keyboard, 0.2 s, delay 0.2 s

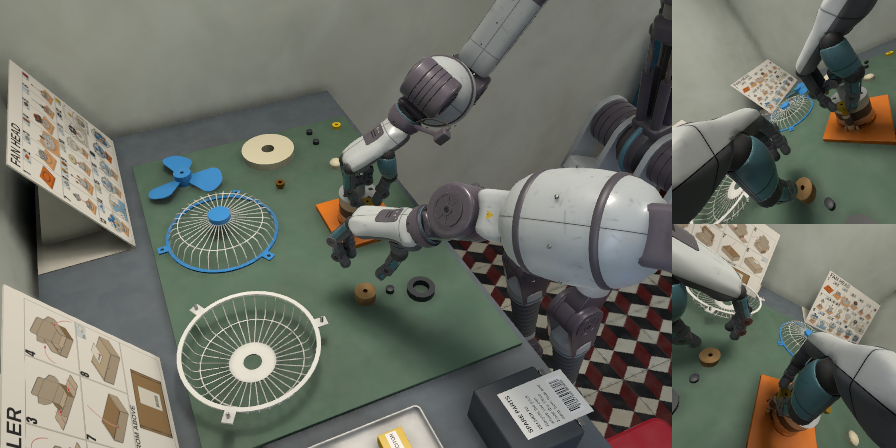R 47 736 863, 1 100 -2, -99 1 -12, 4, tips 16 39 153, 25 73 153, 9 54 81. L 37 741 700, -19 98 9, 89 21 -41, 44, tips 21 -26 153, 34 -90 154, 9 -90 154. Base. Camera 844, -1 68 73, 100 2 0

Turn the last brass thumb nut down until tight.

R> a1 q8 z3 index -1 1 0 L> x1
